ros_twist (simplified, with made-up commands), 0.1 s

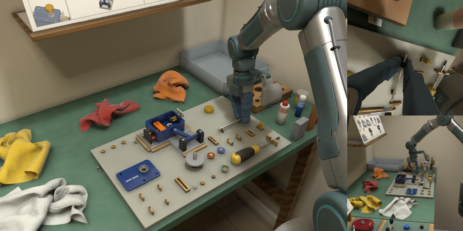R 493 -315 32, -22 3 -97, -97 11 23, 11. Base. Camera 13 436 695, 59 -53 -60, -66 -75 0

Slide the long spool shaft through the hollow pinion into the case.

twist: {linear: {x: 0.030, y: 0.008, z: 0.070}, angular: {x: 0.00, y: 0.00, z: 0.00}}
gripper: {position: 0.008}
cmd_vel: {linear: {x: 0.000, y: 0.000}, angular: {z: 0.00}}
